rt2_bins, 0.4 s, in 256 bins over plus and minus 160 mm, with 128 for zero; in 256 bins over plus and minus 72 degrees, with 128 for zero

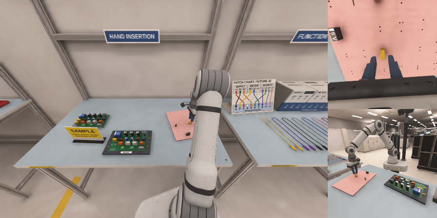R 547 -272 66, 0 1 -100, 100 -10 0, 26. Base. Head -17 38. Camera 6 124 658, 75 -24 -61, -30 -95 0

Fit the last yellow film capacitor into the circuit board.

0 128 128 125 128 128 128 195 128 128 128 128 128
